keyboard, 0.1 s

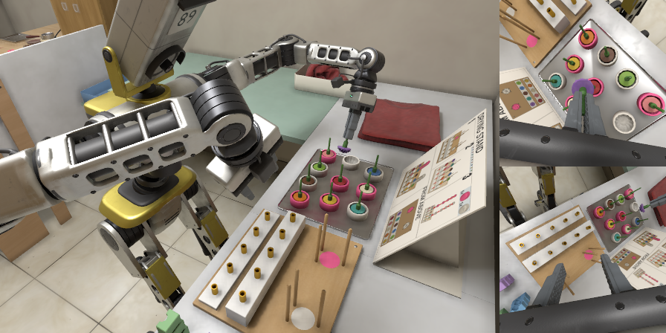R 3 356 439, 21 86 47, 66 -47 58, 54. L 264 505 812, -25 89 -38, -10 37 92, 5. Base. Camera 1489, -2 60 80, 100 4 0

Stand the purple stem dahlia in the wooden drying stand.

R> d4 f3 w3 i4 e1 l1 L> a10 r7 s17 k3 j2
